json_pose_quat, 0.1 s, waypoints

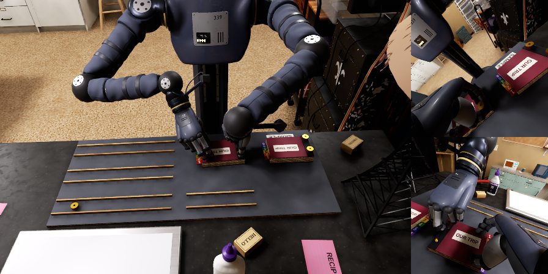R 486 -28 813, 1 42 -91, 100 5 3, 47, tips 15 16 124, 24 78 125, 6 77 125, -10 40 66, -21 39 59. L 508 73 817, 1 1 -100, 100 -8 1, 16, tips 14 -31 124, 23 -63 125, 6 -63 125, -10 -43 56, -22 -42 51. Base. Camera 1180 -26 1491, -74 -1 -68, 2 100 -4
{"right": {"position": [0.486, -0.028, 0.813], "rotation": [0.146, -0.672, -0.708, -0.162], "gripper": 0.047, "thumb": [0.015, 0.016, 0.124], "index": [0.024, 0.078, 0.125], "middle": [0.006, 0.077, 0.125], "ring": [-0.010, 0.040, 0.066], "little": [-0.021, 0.039, 0.059]}, "left": {"position": [0.508, 0.073, 0.817], "rotation": [0.000, 0.734, 0.679, 0.004], "gripper": 0.016, "thumb": [0.014, -0.031, 0.124], "index": [0.023, -0.063, 0.125], "middle": [0.006, -0.063, 0.125], "ring": [-0.010, -0.043, 0.056], "little": [-0.022, -0.042, 0.051]}, "base": [0.000, 0.000, 0.000]}

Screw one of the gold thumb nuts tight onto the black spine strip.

{"right": {"position": [0.484, -0.028, 0.802], "rotation": [0.154, -0.676, -0.706, -0.146], "gripper": 0.048, "thumb": [0.015, 0.017, 0.124], "index": [0.024, 0.077, 0.126], "middle": [0.004, 0.080, 0.128]}, "left": {"position": [0.509, 0.073, 0.817], "rotation": [0.000, 0.371, 0.929, 0.000], "gripper": 0.019, "thumb": [0.015, -0.030, 0.124], "index": [0.023, -0.064, 0.125], "little": [-0.021, -0.041, 0.051]}, "base": [0.001, 0.000, 0.000]}
